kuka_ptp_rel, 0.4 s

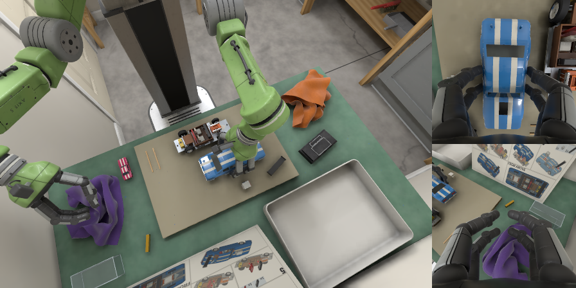R joints 35 -27 87 47 78 -106 60, 555 -313 150, 61 43 -67, 57 -82 0, 13, tips 18 -14 147, 18 14 146, -18 14 146, -18 -15 146. L joints -9 2 65 33 55 -121 52, 557 61 37, 0 -24 -97, -100 1 0, 71, tips 18 44 147, 18 -43 147, -18 -43 146, -18 44 146. Torso joints 740. Base. Camera 709 -37 643, -33 11 -94, 40 91 -3

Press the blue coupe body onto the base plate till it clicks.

R: GRIP(12.9)
L: PTP_REL {A1 0.04, A2 -0.11, A3 0.35, A4 -0.05, A5 0.18, A6 -0.30, A7 0.18}
L: GRIP(53.7)
L: SET_thumb({thumb_x 0.0, thumb_y -13.7, thumb_z -4.4})
L: SET_index({index_x 0.0, index_y 17.9, index_z -7.6})
L: SET_middle({middle_x 0.0, middle_y 17.8, middle_z -7.5})
L: SET_ring({ring_x 0.0, ring_y -17.6, ring_z -8.3})
